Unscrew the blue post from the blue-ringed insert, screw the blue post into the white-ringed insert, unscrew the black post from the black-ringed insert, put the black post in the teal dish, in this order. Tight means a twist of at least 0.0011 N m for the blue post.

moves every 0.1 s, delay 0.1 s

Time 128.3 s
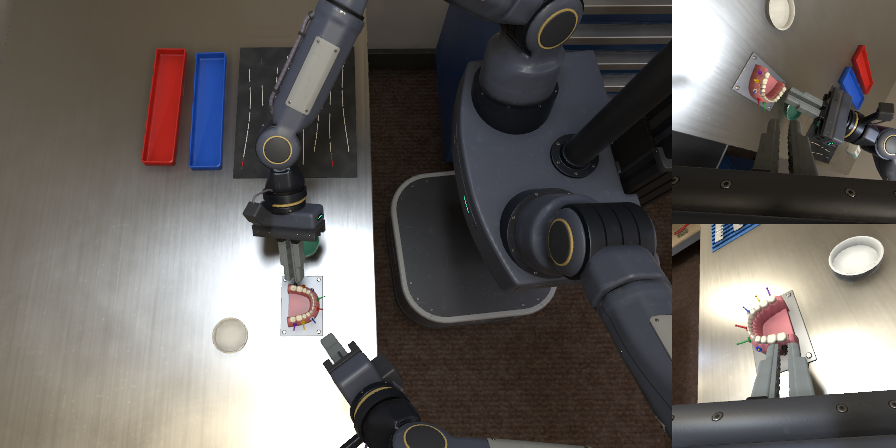C573 R484703291506564424410537524007e517622390 L499673263460571557459430558008e601629223

R501499501504535458500
R501499501503536458500
R501499501503535459500
R501500501504535459500
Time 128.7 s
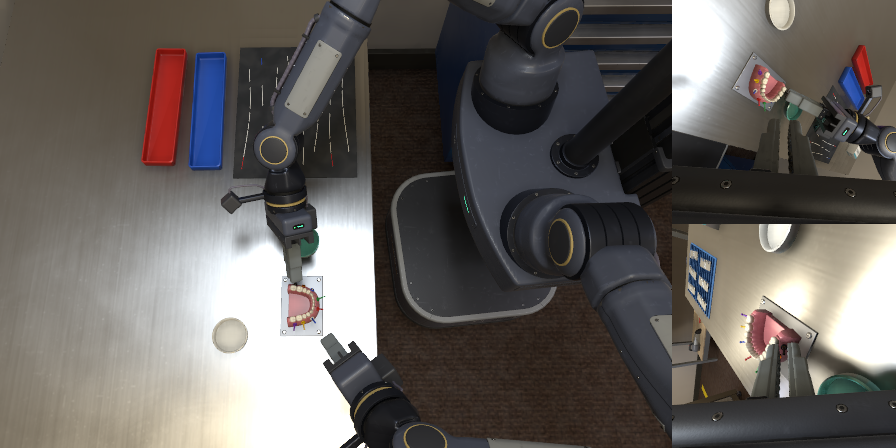C573 R484703291506564423471575560007e520618384 L499673263460571557459430558008e601629223

R501500500504536458500
R501499500503535458500
R501499501503536457500
R501500501503536457500
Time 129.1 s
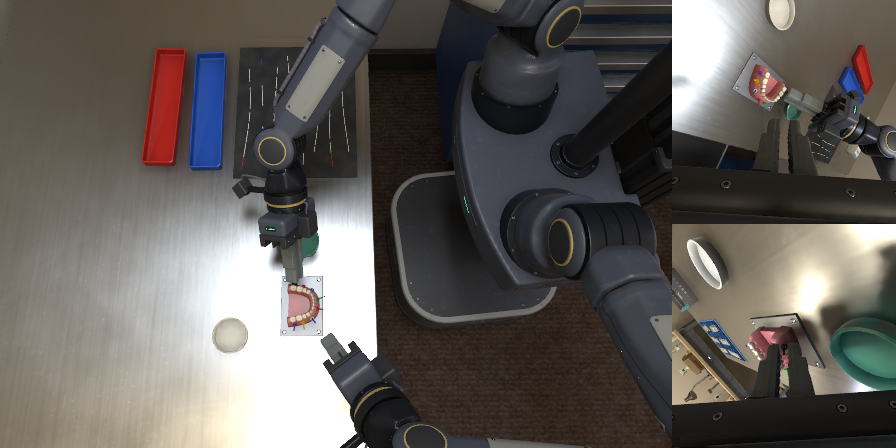C573 R484703291506564424549565558007e524616378 L499673263460571557459430558008e601629223

R501500501503535459500
R501499501503535459500e508497484
R501499501504535458500
R501499501504535458500
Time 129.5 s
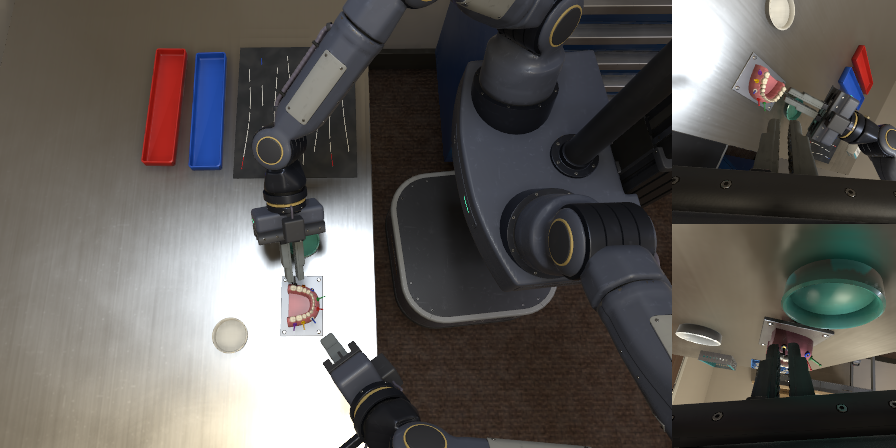C573 R484704291506564423597513519007e527614372 L499673263460571557459430558008e601629223

R500500501503536458500
R501499501503536458500
R501499501504536457500
R501499500503528467500
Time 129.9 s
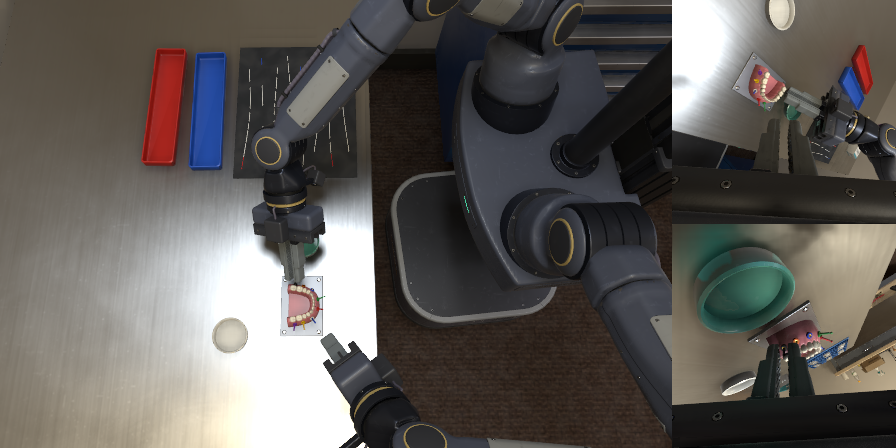C573 R484704291506564424583454468007e529614368 L499673263460571557459430558008e601628223

R501500501501514483500
hold
R500499501500500500500
hold
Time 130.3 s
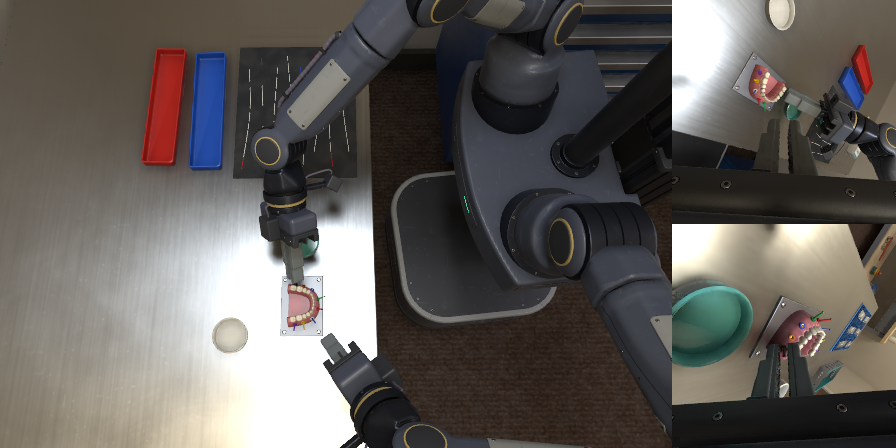C573 R484704291507564423555434449007e530614366 L499673263460571557459430558008e601628223

hold
R501499501500500501497
hold
hold
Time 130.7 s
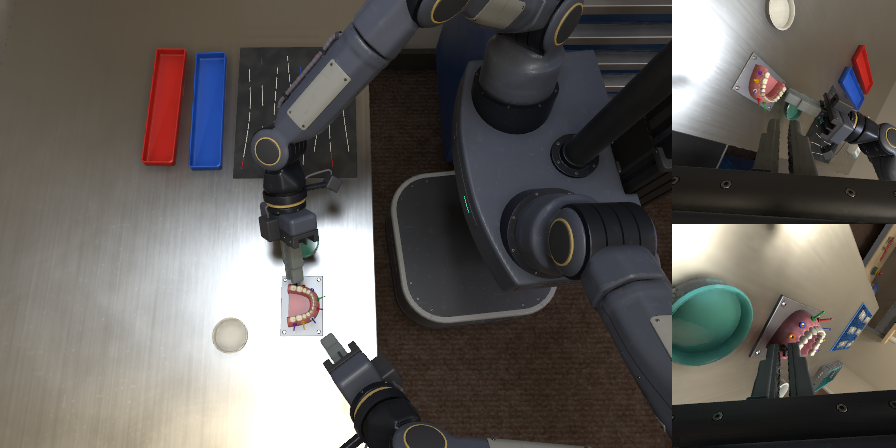C573 R484704291506564424555434449007e530614366 L499673263460571557459430558008e601628223

hold
hold
R501499501500500500497
hold
